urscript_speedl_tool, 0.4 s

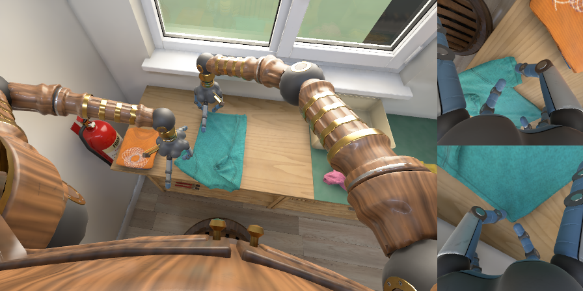R -49 818 653, -1 100 0, -99 -1 16, 30, tips 0 -25 179, 145 0 159, 0 25 179, -146 0 157. L -184 813 376, 0 100 0, -99 0 17, 36, tips 0 28 179, 146 0 157, 0 -28 179, -146 0 158. Base. Camera 1711, 0 88 47, 100 0 0

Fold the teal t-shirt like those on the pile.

speedl(in_tool([-0.001, 0.025, 0.007, 0.00, 0.00, 0.00]), a=5) # right
rq_move(216) # right
set_thumb([0.000, 0.000, 0.000]) # right
set_index([0.000, 0.000, 0.000]) # right
set_middle([0.000, 0.000, 0.000]) # right
set_ring([0.000, 0.000, 0.000]) # right
speedl(in_tool([-0.002, 0.024, 0.012, 0.00, 0.00, 0.00]), a=5) # left
rq_move(208) # left
set_thumb([0.000, 0.000, 0.000]) # left
set_index([0.000, 0.000, 0.000]) # left
set_middle([0.000, 0.000, 0.000]) # left
set_ring([0.000, 0.000, 0.000]) # left
set_base([0.000, 0.000, 0.000])
